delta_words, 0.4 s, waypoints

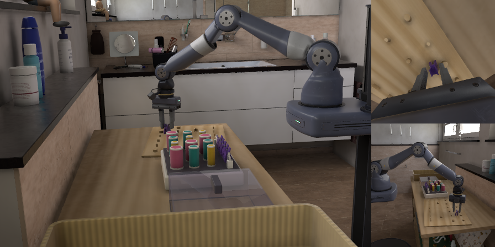R -89 432 1805, 0 100 0, -92 0 40, 32. Base. Camera 1256, -1 23 97, 100 3 0

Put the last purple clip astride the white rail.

R up 1 tipaway 0 close 20 B500500500
